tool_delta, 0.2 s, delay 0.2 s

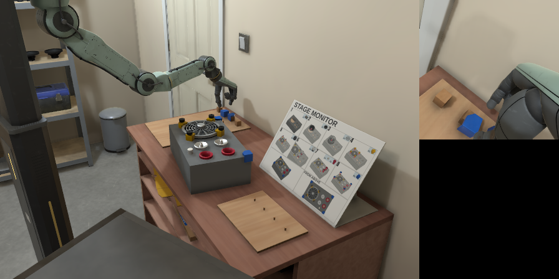R 72 658 1748, -1 100 0, 86 1 51, 28, tips 19 24 149, 19 89 150, 8 53 89, -13 48 80. Base. Camera 747, -1 45 90, 100 2 0

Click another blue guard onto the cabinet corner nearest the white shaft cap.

R504503514499500500499t500500500i500500500m500500500r500500500
